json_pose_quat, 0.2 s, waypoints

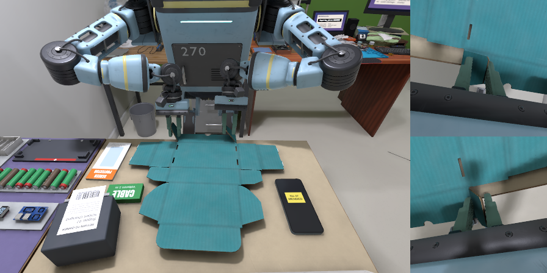R 335 -114 826, 29 2 -96, -1 -100 -2, 20. L 339 82 841, 49 -4 -87, -2 -100 3, 22. Base. Camera 949 25 1293, -79 -4 -62, -4 100 -1
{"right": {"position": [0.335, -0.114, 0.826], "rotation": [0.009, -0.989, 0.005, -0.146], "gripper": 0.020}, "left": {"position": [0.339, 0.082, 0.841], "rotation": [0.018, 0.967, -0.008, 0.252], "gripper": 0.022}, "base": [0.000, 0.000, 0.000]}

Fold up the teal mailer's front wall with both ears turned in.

{"right": {"position": [0.337, -0.115, 0.826], "rotation": [0.002, -0.990, 0.004, -0.141], "gripper": 0.018}, "left": {"position": [0.341, 0.093, 0.826], "rotation": [0.000, 0.978, -0.007, 0.210], "gripper": 0.012}, "base": [0.000, 0.000, 0.001]}
